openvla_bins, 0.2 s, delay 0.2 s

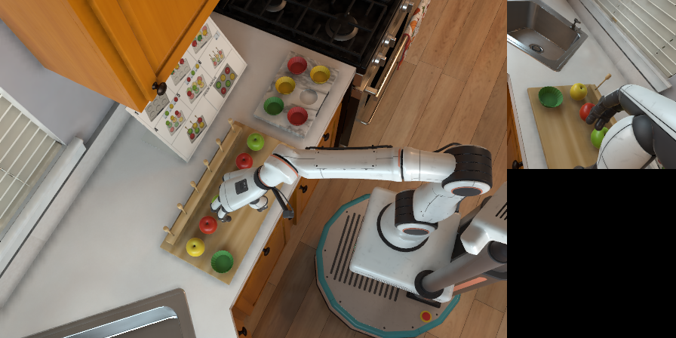R -30 124 1404, 8 35 93, -98 19 1, 78, tips 21 17 176, 34 116 178, 9 116 178, -14 57 94, -30 56 84. Base. Camera 1460, -8 -35 -93

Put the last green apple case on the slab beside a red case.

111 160 118 128 128 128 145 128 128 128 128 128 128 128 128 128 128 128 128 128 128 128 128 128 128
